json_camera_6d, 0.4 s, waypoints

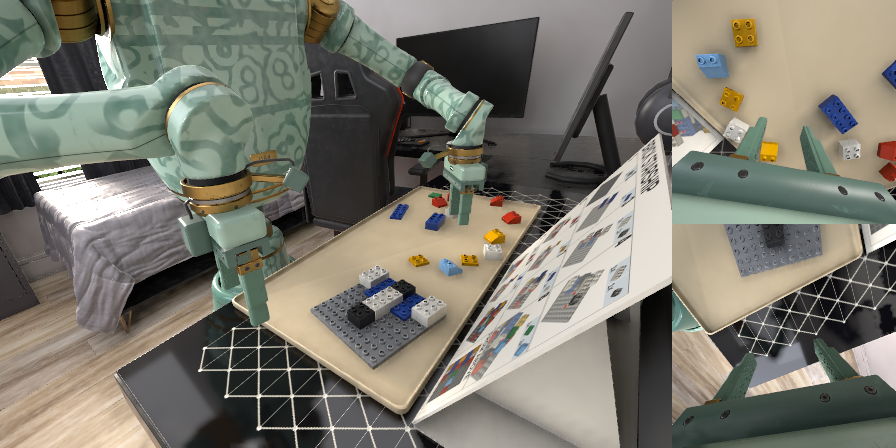R -114 87 398, 6 90 42, 60 30 -74, 80. L 273 -22 721, 7 91 42, -1 -42 91, 47. Base. Camera 372, -7 -91 -42
{"right": {"position": [-0.114, 0.087, 0.398], "rotation": [0.800, -0.300, 0.519, 0.596, 0.305, -0.743], "gripper": 0.080}, "left": {"position": [0.273, -0.022, 0.721], "rotation": [-0.998, 0.063, 0.021, -0.007, -0.416, 0.909], "gripper": 0.047}, "base": [0.000, 0.000, 0.000]}

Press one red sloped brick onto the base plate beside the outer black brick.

{"right": {"position": [-0.114, 0.087, 0.398], "rotation": [0.800, -0.299, 0.519, 0.596, 0.305, -0.743], "gripper": 0.080}, "left": {"position": [0.376, -0.070, 0.820], "rotation": [-0.964, -0.048, 0.262, 0.258, -0.422, 0.869], "gripper": 0.047}, "base": [0.000, 0.000, 0.000]}
